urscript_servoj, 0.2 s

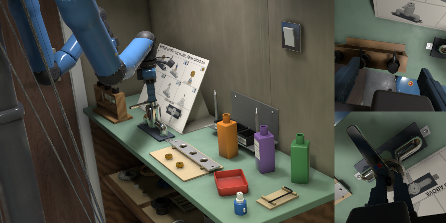R joints -39 24 75 0 -99 -112, 470 99 145, -1 0 -100, 49 87 0, 15. L joints 18 1 123 0 -110 -23, 443 334 238, 24 8 -97, -7 -99 -10, 94. Torso joints 785. Base. Camera -453 -1584 801, 47 81 -35, 84 -54 -10
servoj([-0.6764, 0.4214, 1.3121, 0.0056, -1.7357, -1.9517]) # right
rq_move(215) # right
servoj([0.3179, 0.0121, 2.1525, 0.0022, -1.9113, -0.4012]) # left
rq_move(0) # left
set_torso([0.785])
set_base([0.000, 0.000, 0.0000])

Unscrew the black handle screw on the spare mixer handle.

servoj([-0.6749, 0.4171, 1.3177, 0.0063, -1.7345, -1.4732]) # right
servoj([0.3167, 0.0119, 2.1527, 0.0007, -1.9114, -0.4008]) # left
set_base([0.000, 0.000, -0.0002])
